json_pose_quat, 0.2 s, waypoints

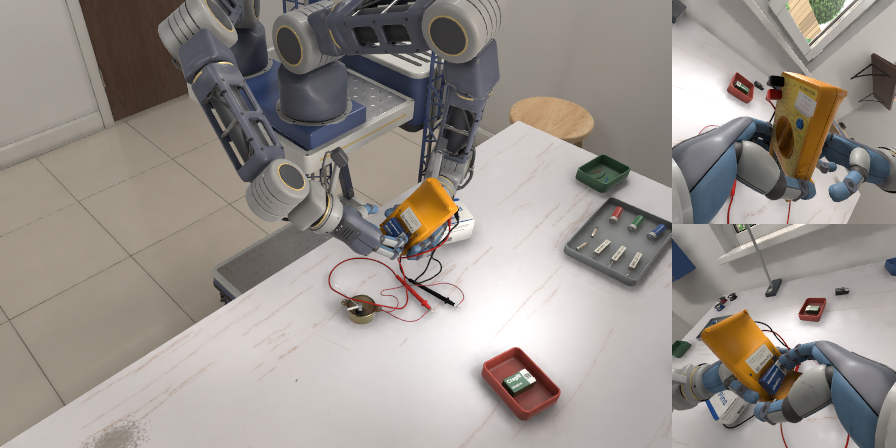R 349 486 141, -87 -15 -47, 5 92 -39, 59, tips 13 5 104, 20 75 105, 5 77 105, -9 34 55. L 322 501 125, 98 -20 5, -21 -94 29, 66, tips 13 -2 104, 17 -82 106, 2 -78 105, -11 -78 103. Camera 914 975 791, -51 -56 -66, -73 68 -1
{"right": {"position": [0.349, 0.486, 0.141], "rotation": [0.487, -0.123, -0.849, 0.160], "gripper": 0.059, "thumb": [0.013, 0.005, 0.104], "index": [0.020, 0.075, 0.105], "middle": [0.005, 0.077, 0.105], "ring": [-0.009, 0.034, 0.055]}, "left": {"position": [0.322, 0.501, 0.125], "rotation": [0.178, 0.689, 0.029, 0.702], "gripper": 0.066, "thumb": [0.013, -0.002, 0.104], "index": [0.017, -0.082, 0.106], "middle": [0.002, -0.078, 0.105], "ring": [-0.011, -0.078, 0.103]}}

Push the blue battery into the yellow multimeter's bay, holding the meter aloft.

{"right": {"position": [0.344, 0.484, 0.140], "rotation": [0.489, -0.121, -0.848, 0.165], "gripper": 0.045, "thumb": [0.012, 0.004, 0.104], "index": [0.020, 0.073, 0.105], "middle": [0.005, 0.073, 0.106], "ring": [-0.009, 0.034, 0.056]}, "left": {"position": [0.324, 0.502, 0.126], "rotation": [0.177, 0.689, 0.028, 0.702], "gripper": 0.051, "thumb": [0.014, -0.039, 0.098], "index": [0.018, -0.071, 0.108], "middle": [0.003, -0.067, 0.105], "ring": [-0.011, -0.072, 0.103]}}
